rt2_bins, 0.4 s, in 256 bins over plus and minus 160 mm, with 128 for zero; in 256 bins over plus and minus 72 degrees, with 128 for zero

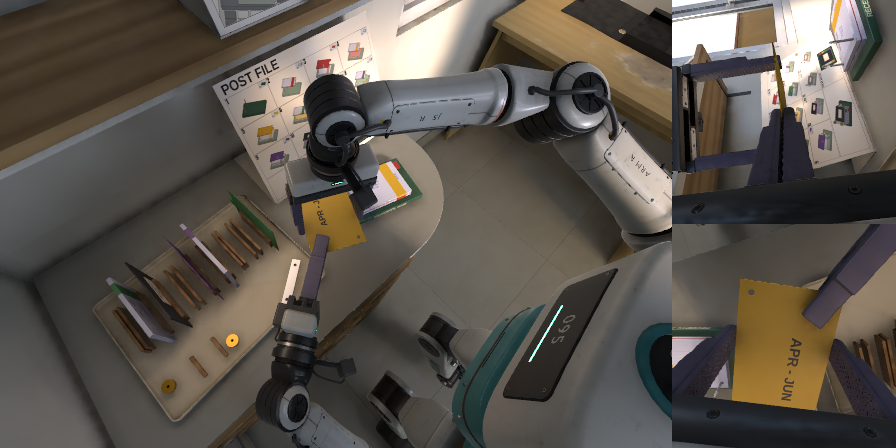R 506 45 997, 0 -1 -100, 47 88 -1, 103. L 484 89 990, 53 -85 0, 0 0 -100, 1. Camera 329 249 1507, 28 -36 -89, -72 -69 5

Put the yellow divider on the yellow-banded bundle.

0 128 128 128 128 128 128 62 126 131 128 128 128 128 227
